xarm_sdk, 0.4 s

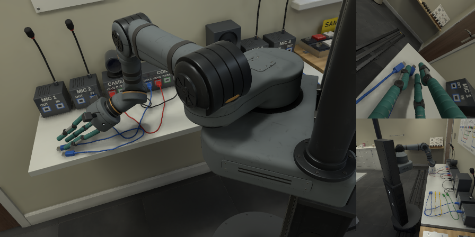R 680 91 794, 73 51 -45, 36 27 89, 27. Base. Camera 0 520 1389, 38 -68 -63, -91 -40 -11
arm.set_servo_cartesian([679.8, 91.4, 794.1, 116.7, 0.4, 125.3])
arm.set_gripper_position(178)
base.move(0.0, 0.0, 0.0)

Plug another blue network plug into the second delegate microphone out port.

arm.set_servo_cartesian([680.5, 91.4, 783.9, 116.7, 0.5, 125.2])
